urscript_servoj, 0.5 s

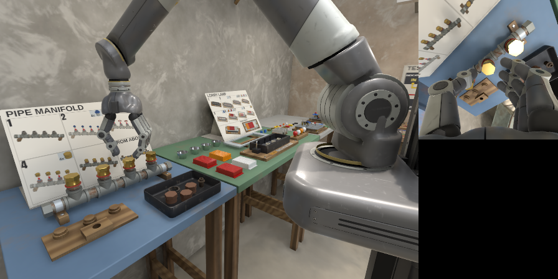R joints -21 33 -20 92 -6 67 127, 644 65 990, 0 0 -100, -85 -53 0, 47, tips 0 -36 176, 30 33 178, 0 34 178, -30 33 178. Torso joints 758. Base. Camera 119 510 1199, 45 -85 -27, -88 -47 -1
servoj([-0.3668, 0.5805, -0.3491, 1.6012, -0.0983, 1.1720, 2.2140])
rq_move(177)
set_thumb([0.000, -0.036, 0.176])
set_index([0.030, 0.033, 0.178])
set_middle([0.000, 0.034, 0.178])
set_ring([-0.030, 0.033, 0.178])
set_torso([0.758])
set_base([0.000, 0.000, 0.0000])

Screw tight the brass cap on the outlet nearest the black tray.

servoj([-0.3794, 0.5364, -0.3575, 1.6482, -0.1071, 1.1674, 2.2176])
rq_move(161)
set_thumb([0.000, -0.044, 0.176])
set_index([0.030, 0.042, 0.178])
set_middle([0.000, 0.042, 0.178])
set_ring([-0.030, 0.042, 0.178])
set_base([0.000, 0.000, 0.0001])
